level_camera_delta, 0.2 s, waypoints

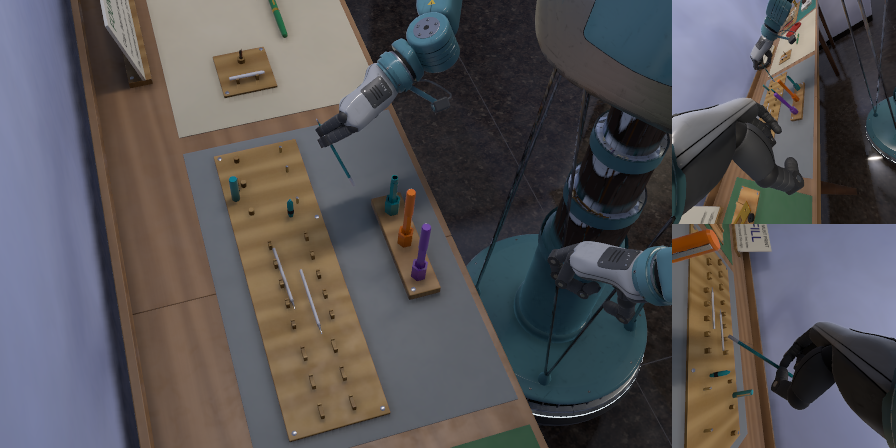R -19 935 813, -67 74 1, -43 -37 -82, 0, tips 18 37 106, 19 52 108, 7 44 67. L 321 892 507, 0 100 0, 78 0 -62, 29, tips 16 -17 107, 16 -77 108, 6 -44 75. Base. Camera 1097, 0 82 57, 100 0 0

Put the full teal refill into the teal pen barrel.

R522481490514480522500t500501499i500498499m500501500 L500500500500500500501t500501500i500500500m500500499 B500500500
